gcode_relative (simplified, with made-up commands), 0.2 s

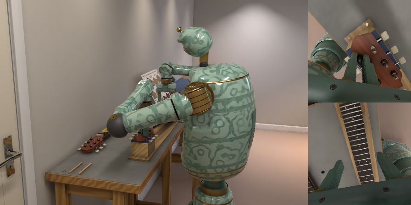R 339 -470 162, 0 0 -100, -100 1 0, 70. L 331 25 126, 0 1 -100, 63 -78 0, 12. Base. Camera -90 1447 606, 25 -94 -22, -97 -26 1

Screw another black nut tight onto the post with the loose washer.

T2 G91 G1 X-0.3 Y0.2 Z-0.1 A-0.2 B0.0 C-1.0 S0.1
